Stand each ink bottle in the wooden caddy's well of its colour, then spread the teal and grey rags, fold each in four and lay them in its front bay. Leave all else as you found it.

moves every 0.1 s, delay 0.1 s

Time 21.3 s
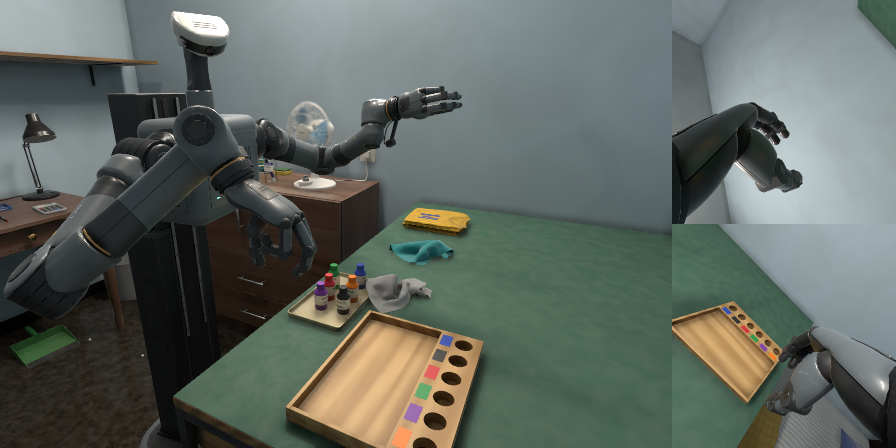C519 R477568391500600500596500471053t517511624i527580625m506581625r487540567e390581392 L574513514600494499502528596052t517488624i527419625m506419625r487460567e486564604

R515514521501499501500t500504500i500497500m500497500e571557552 L498515510495495509500t500499500i500501500m500501500
R521518531500498501500t501516498i499492499m500492498r500500498e552537546 L498522515493494512500i500499500m500499500
R522520536499498501500t500501500i500501500m500501500r500500501e530524538 L496527518492493515500
R521522539499498500500m500503500r500500501e514516529 L493528519492492517500t500501500m500499500
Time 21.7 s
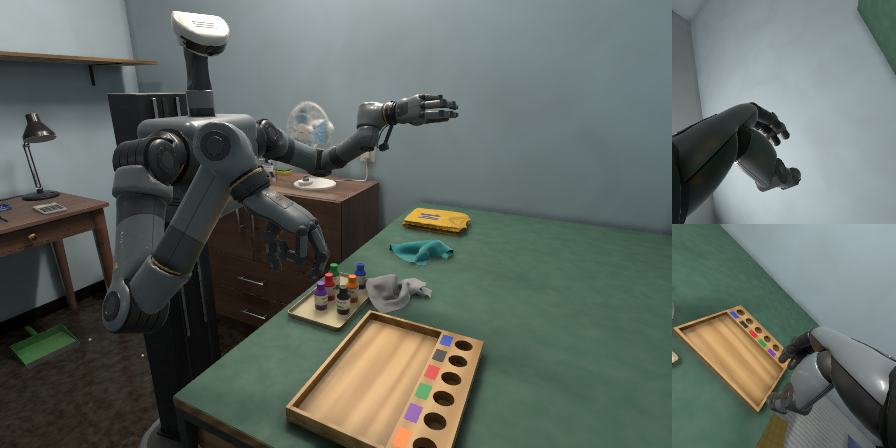C519 R485574401500600500596500473039t518520623i526575624m506575624r487540566e412600412 L573522520599509507490535593049t517486624i527421625m506420624r487460566e482568606

R521524541500497500500 L493530518491491518500
R521526541 L494531518491491518500
R520526541500498500500 L496532519491491519500
R517525543500498500500 L496532520491491519500
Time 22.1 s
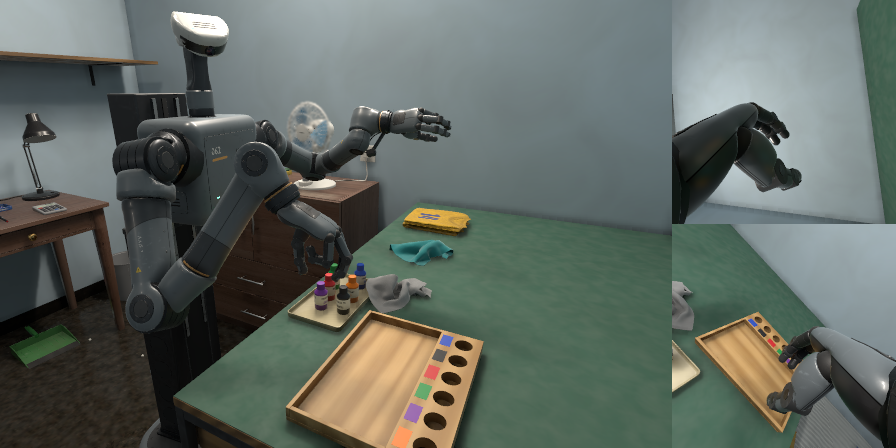C519 R494585419499600500597501476050t517514624i527580625m506580624r487540567e412603418 L570536528592537516469542585050t517487624i527420625m506420624r487460566e477571607

R514525544500498500500 L495532520491491518500
R510525545500497500500 L495531520491491518500
R507525546 L496531521491491519500
R506525547501498499500e496508521 L496532521491491519500
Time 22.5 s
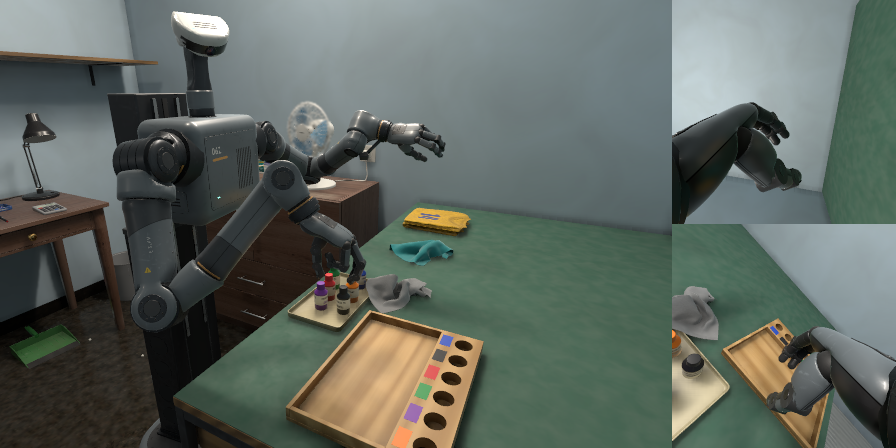C519 R500595438499600499598501479050t517514624i527580625m506580624r487540567e412605423 L568551537575563520446541573050t517487623i527420625m506420624r487460566e472574608

R505525547501497499500e496508522 L496532521491491518500
R504525547500497500500 L496532521491490518500
R503523543500498500500 L496532522491491519500
R502517533500498500500 L497532522491491519500
